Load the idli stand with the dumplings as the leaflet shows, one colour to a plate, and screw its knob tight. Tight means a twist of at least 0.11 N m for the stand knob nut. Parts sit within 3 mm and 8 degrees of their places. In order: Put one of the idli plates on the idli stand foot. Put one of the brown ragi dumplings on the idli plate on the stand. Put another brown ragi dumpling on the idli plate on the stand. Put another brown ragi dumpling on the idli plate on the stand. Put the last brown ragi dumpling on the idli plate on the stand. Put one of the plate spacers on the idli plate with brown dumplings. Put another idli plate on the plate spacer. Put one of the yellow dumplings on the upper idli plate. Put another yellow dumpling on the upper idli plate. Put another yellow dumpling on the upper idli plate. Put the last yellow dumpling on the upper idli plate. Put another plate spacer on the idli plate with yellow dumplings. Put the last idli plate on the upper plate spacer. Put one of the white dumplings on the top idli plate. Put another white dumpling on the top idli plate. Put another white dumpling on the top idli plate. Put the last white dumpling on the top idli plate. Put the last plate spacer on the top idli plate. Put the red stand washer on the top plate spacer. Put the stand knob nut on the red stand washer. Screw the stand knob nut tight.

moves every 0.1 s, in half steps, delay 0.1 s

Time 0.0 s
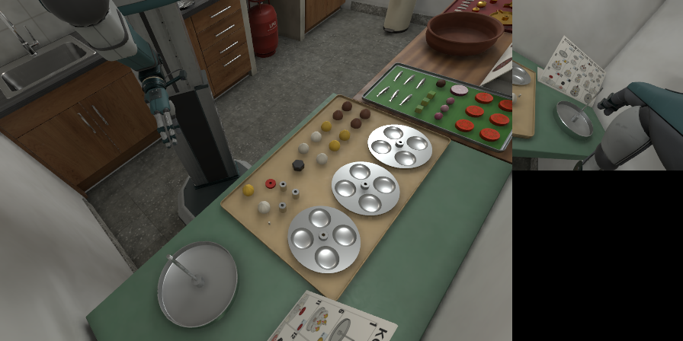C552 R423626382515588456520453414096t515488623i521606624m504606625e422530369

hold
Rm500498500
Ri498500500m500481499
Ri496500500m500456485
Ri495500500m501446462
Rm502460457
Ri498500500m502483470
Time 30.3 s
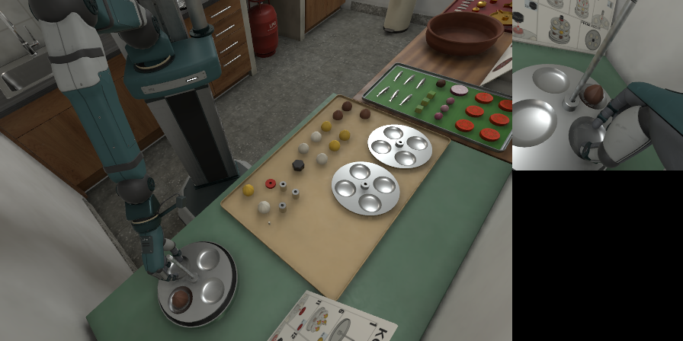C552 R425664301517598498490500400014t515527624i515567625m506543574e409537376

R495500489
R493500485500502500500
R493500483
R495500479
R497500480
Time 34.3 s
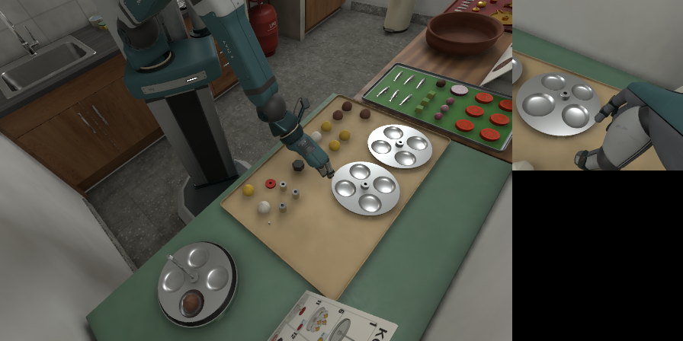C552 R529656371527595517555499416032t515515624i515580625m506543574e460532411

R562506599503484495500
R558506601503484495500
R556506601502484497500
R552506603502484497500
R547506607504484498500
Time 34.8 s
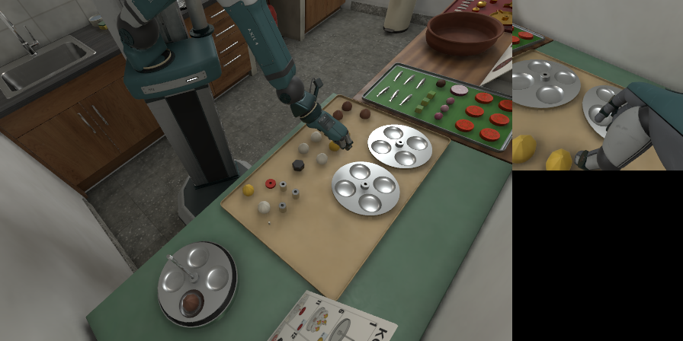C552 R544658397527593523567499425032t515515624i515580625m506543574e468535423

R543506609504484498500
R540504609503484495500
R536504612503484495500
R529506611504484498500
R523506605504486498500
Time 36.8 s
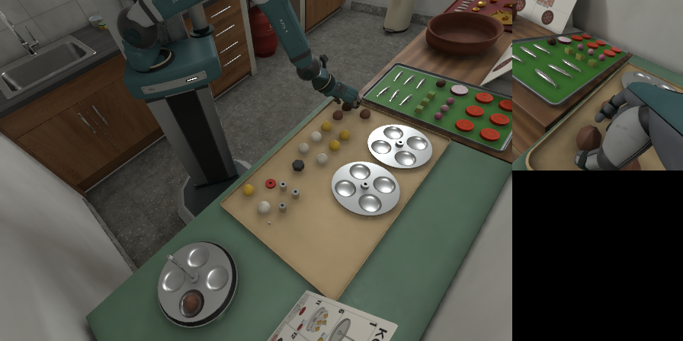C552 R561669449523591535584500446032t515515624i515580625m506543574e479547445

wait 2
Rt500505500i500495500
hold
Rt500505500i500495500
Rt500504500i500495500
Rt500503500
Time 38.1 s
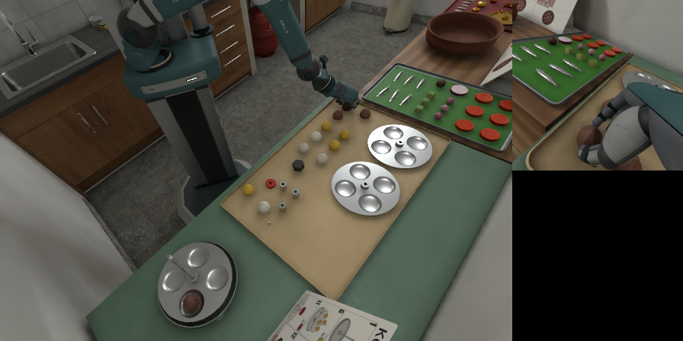C552 R561670449523591536584500446019t515522624i515570625m506543574e479547445

Rt501510498i501491498
Ri501491498m500500497
Ri501491498m500500497
R500490500t501509498m500500497
R500472500m500500497
R499450494500502500500
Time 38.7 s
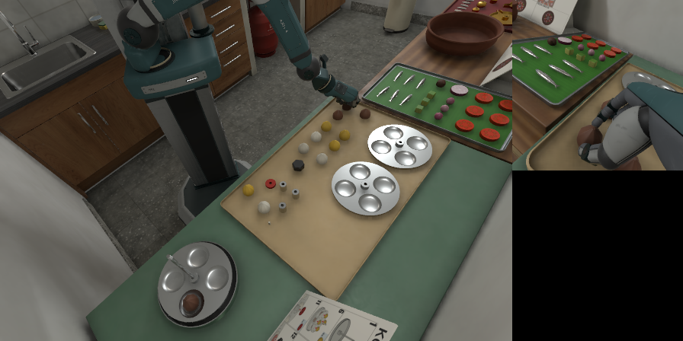C552 R561667449523591536584500446016t515525624i516568625m506544568e478545445

R499428484i501491498m500500497
R495430462500508500500
R491452430500514500500m500500497
R484478405500518500500
R481492393500518500500
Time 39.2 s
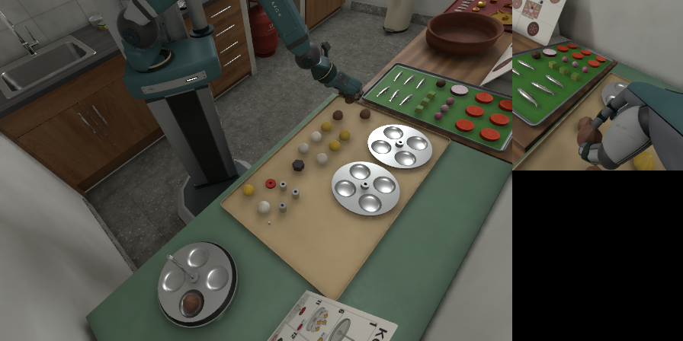C552 R559654435526590534579500439015t516525623i516567625m506544564e472534439

R475498391500520500500t501509499m500501499
R472500391500520500500
R467502391500520500500
R463502390499520502500
R459500392499520502500
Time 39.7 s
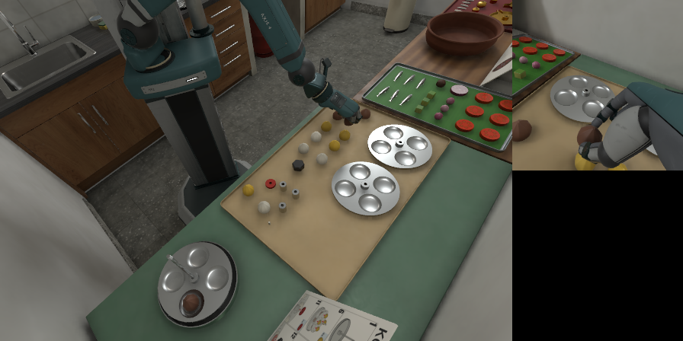C552 R551654407531591528567500425015t516526624i516567625m506545563e468533427

R455500394500520500500
R451500396500520500500
R447500396500520500500
R442500399500520500500
R438502401500520500500
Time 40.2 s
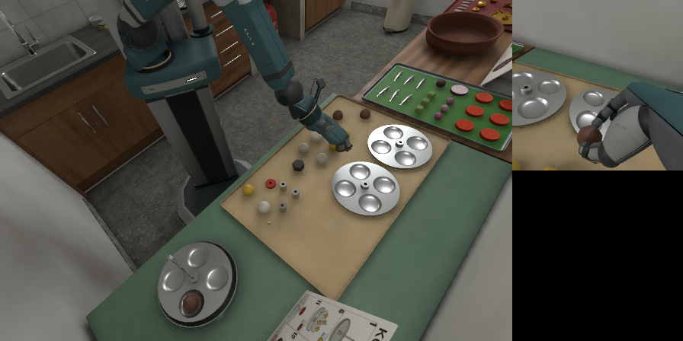C552 R539654380536591522552500414014t516526624i516567625m506545563e462532414

R435502405500520500500
R433500408500520500500
R429500410500520500500
R423500411500522500500
R421500414500522500500t501509498i500491498
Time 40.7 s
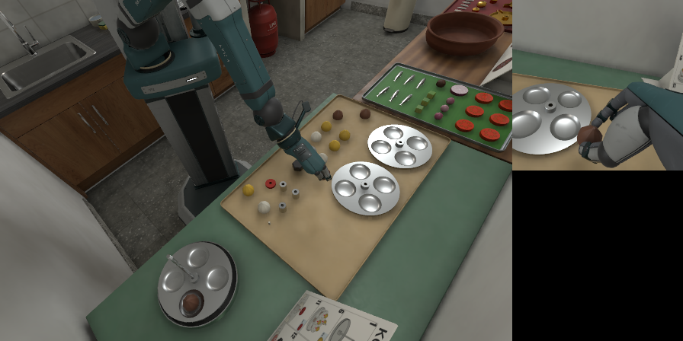C552 R522654357540591515534501406014t516526624i516567625m506545563e454532404

R419500418498520499500
R416500421497520500500
R413502426499520502500
R409502428500522500500
R407500431500522500500
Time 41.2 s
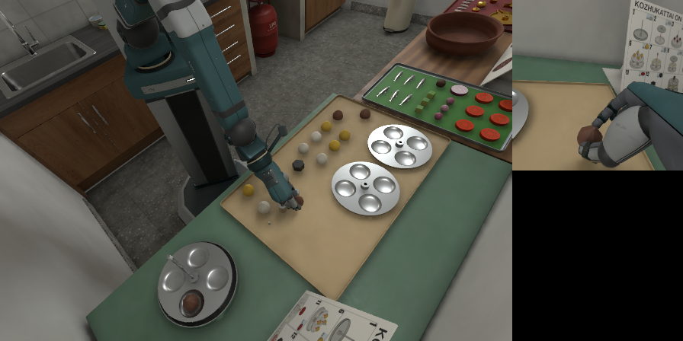C552 R500655337542591507516500401014t516526624i515566625m506545563e444531394

R404500434500522500500
R401500439500522500500
R400502444499520502500
R397502448499520502500
R394502452500522500500
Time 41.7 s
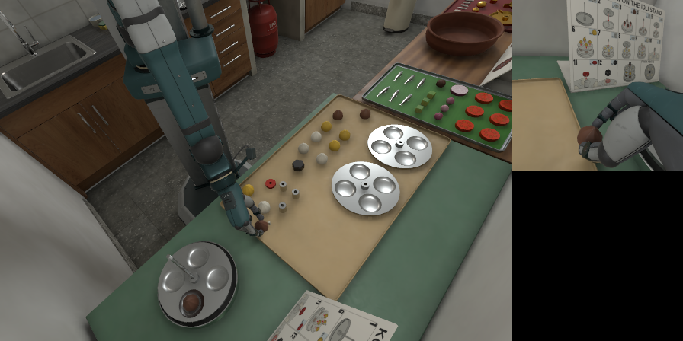C552 R475655321542591498496500400014t516526624i515566625m506545563e432530387

R392500455500522500500
R391500459500522500500
R391500464500522500500
R394504469500520500500
R401508474499518502500
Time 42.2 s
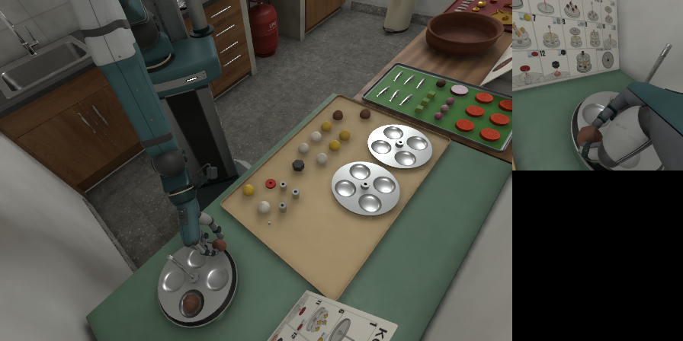C552 R448655311542590490476500403014t516526624i515566625m506545563e419530382

R424518483502514501500
R457528491502508501500
R481526496
R491514499
hold
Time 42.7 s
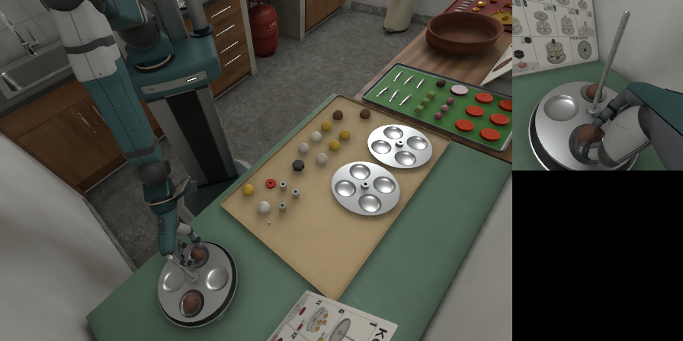C552 R437660309540591488470500405014t516526624i515566625m506545563e414533379

hold
hold
R500502500
R500504500
R500506500
R500506500t500509498
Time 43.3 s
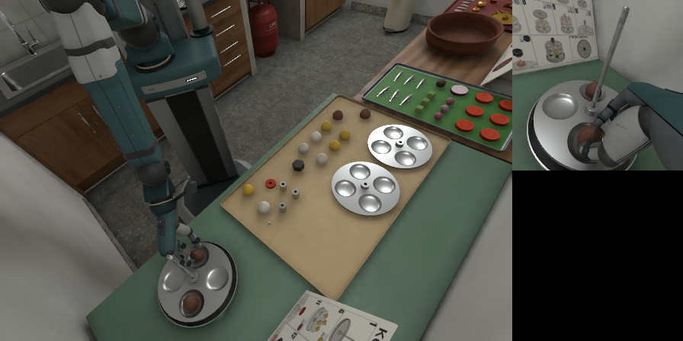C552 R437661309540591488470500405014t516526624i515566625m506545563e414534378

hold
hold
hold
Rt500505499i501496499
Rt501500500i500499500
Rt500498500i500502500
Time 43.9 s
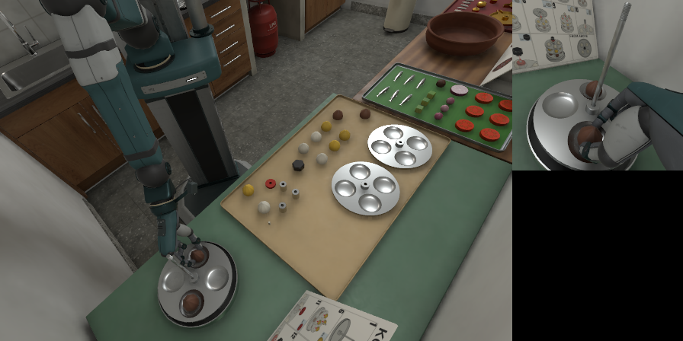C552 R437661309540591488470500405014t516526624i515567625m506545563e414534378

Rt500496500i500504500
Rt500496500i500504500
Ri500503500
Rt500497500i500502500m500499504
Ri500502500m500499507
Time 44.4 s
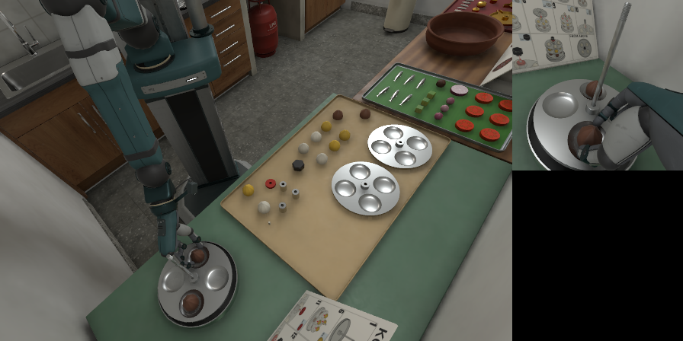C552 R437661309540591488470500405022t516522624i515571625m506544563e414534378

R500490500m500499507
R500474500m500500506
R502454501i500501500m500500504
R503438502
R521440512500496500500m500500502
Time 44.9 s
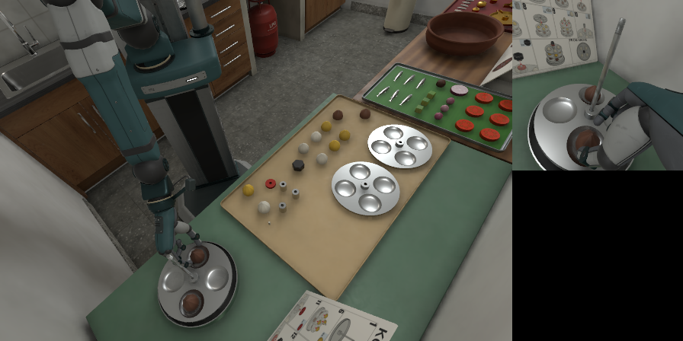C552 R437655309540591488470500405024t516520624i515574625m506543573e414528383

R550458530499488502500
R577478537499478504500
R598496531500472507500
R607504525499468509500
R612508526499468509500
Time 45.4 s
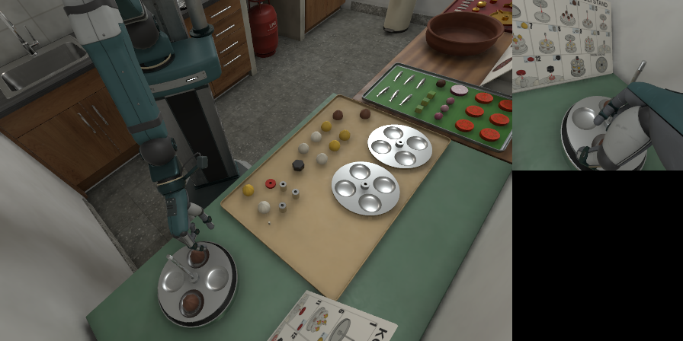C552 R454647316538592494486499401024t516520624i515574625m506543574e422524388

R611508530499468509500
R610508535499468509500
R608508538499468509500
R607508542497468508500
R606508548497468508500
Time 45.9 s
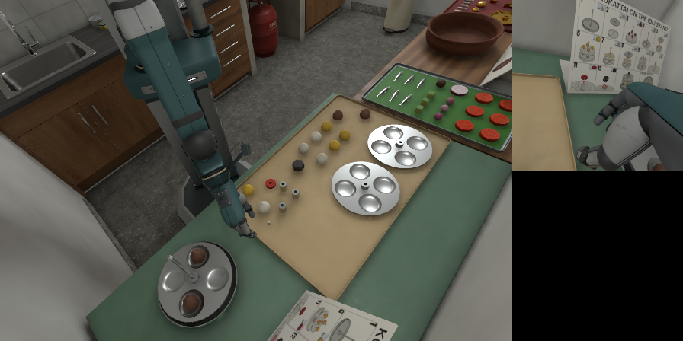C552 R482650324530595502516497401024t516520624i515574625m506543574e435527392

R603506552497468508500
R600506556497468508500
R597508560495468507500
R598506562495468507500
R594506567495470507500
